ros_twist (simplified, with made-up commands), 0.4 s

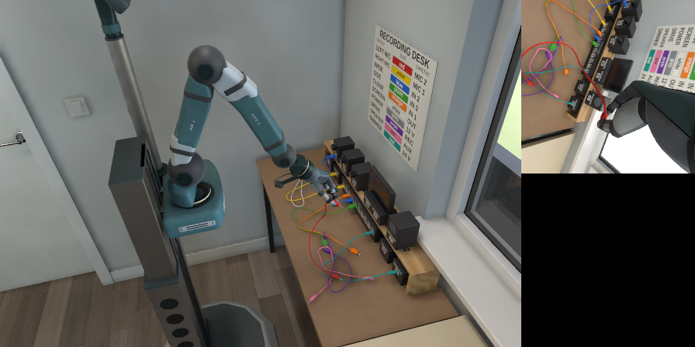R 502 -106 364, 37 -66 -66, 69 66 -27, 0, tips 16 37 124, 16 59 125, 6 45 63. Base. Camera 150 -1004 1219, 11 79 -60, 98 -20 -9

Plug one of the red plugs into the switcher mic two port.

twist: {linear: {x: 0.001, y: 0.016, z: 0.193}, angular: {x: -0.10, y: 0.35, z: 0.23}}
gripper: {position: 0.001}
thumb: {thumb_x: 0.000, thumb_y: 0.000, thumb_z: 0.000}
index: {index_x: 0.000, index_y: 0.000, index_z: 0.000}
middle: {middle_x: 0.000, middle_y: 0.000, middle_z: 0.000}
cmd_vel: {linear: {x: 0.000, y: 0.000}, angular: {z: 0.000}}
